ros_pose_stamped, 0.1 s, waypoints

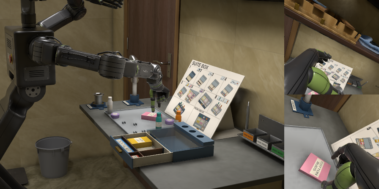R 544 -251 66, 1 1 -100, 77 64 1, 42, tips 15 8 124, 15 86 126, 6 43 74, -10 40 66, -22 40 59. L 370 -122 549, 29 -87 -39, -95 -31 -2, 96, tips 15 12 123, 21 -106 124, 4 -106 125, -13 -107 122, -28 -104 102. Camera -328 -1829 598, 44 86 -25, 89 -45 2
right_pose: {position: {x: 0.5442, y: -0.2508, z: 0.0663}, orientation: {x: 0.424, y: 0.906, z: 0.007, w: 0.000}}
right_gripper: {position: 0.0416}
right_thumb: {thumb_x: 0.0147, thumb_y: 0.0080, thumb_z: 0.1243}
right_index: {index_x: 0.0148, index_y: 0.0859, index_z: 0.1257}
right_middle: {middle_x: 0.0065, middle_y: 0.0433, middle_z: 0.0743}
right_ring: {ring_x: -0.0100, ring_y: 0.0402, ring_z: 0.0657}
right_little: {little_x: -0.0219, little_y: 0.0395, little_z: 0.0592}
left_pose: {position: {x: 0.3699, y: -0.1222, z: 0.5493}, orientation: {x: 0.671, y: -0.496, z: 0.451, w: 0.316}}
left_gripper: {position: 0.0960}
left_thumb: {thumb_x: 0.0150, thumb_y: 0.0120, thumb_z: 0.1231}
left_index: {index_x: 0.0211, index_y: -0.1056, index_z: 0.1242}
left_middle: {middle_x: 0.0040, middle_y: -0.1062, middle_z: 0.1253}
left_ring: {ring_x: -0.0126, ring_y: -0.1069, ring_z: 0.1215}
left_little: {little_x: -0.0282, little_y: -0.1044, little_z: 0.1022}

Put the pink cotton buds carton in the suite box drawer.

right_pose: {position: {x: 0.5435, y: -0.2507, z: 0.0625}, orientation: {x: 0.423, y: 0.906, z: 0.007, w: 0.002}}
right_gripper: {position: 0.0415}
right_thumb: {thumb_x: 0.0148, thumb_y: 0.0081, thumb_z: 0.1243}
right_index: {index_x: 0.0147, index_y: 0.0865, index_z: 0.1257}
right_middle: {middle_x: 0.0057, middle_y: 0.0432, middle_z: 0.0738}
right_ring: {ring_x: -0.0101, ring_y: 0.0402, ring_z: 0.0640}
right_little: {little_x: -0.0217, little_y: 0.0395, little_z: 0.0593}
left_pose: {position: {x: 0.3688, y: -0.1229, z: 0.5495}, orientation: {x: 0.671, y: -0.496, z: 0.452, w: 0.316}}
